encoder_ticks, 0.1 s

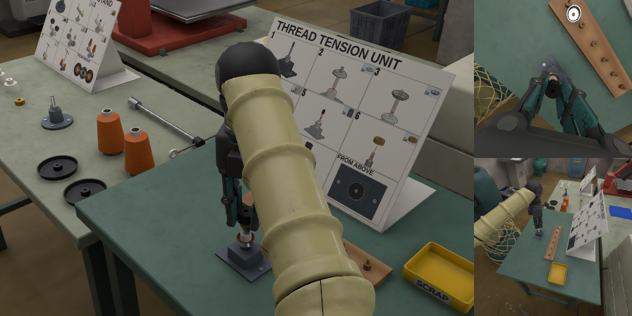R joints 100 50 101 107 -78 -106 -152, 687 -214 108, 0 0 -100, 54 -84 0, 24. Torso joints 428. Camera 251 -683 620, 56 63 -54, 75 -67 0
3189,2612,3202,3270,1165,842,313,24,428

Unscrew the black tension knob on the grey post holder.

3189,2612,3202,3270,1166,843,314,36,428
